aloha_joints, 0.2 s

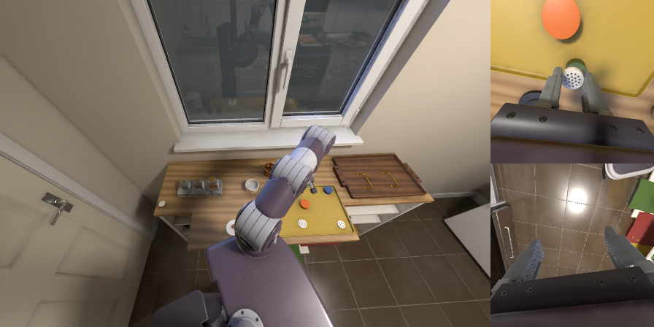R joints 60 22 29 102 0 27 -60, 238 -499 1082, 0 0 -100, 0 100 0, 94. L joints 27 64 10 87 1 18 44, 444 379 924, 1 0 -100, -95 31 -1, 32. Torso joints 891. Base. Head 67 52. Camera -27 68 1760, 25 57 -78, 92 -40 0
[0.465, 1.118, 0.182, 1.511, 0.023, 0.322, 0.766, 0.34, 1.052, 0.386, 0.510, 1.783, 0.000, 0.464, -1.052, 1.00, 0.891, 0.000, 0.000, 0.000, 1.161, 0.901]

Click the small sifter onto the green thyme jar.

[0.586, 1.021, 0.242, 1.645, 0.008, 0.234, 0.660, 0.23, 1.051, 0.387, 0.510, 1.782, -0.001, 0.464, -1.050, 1.00, 0.891, 0.000, 0.000, 0.000, 1.159, 0.901]
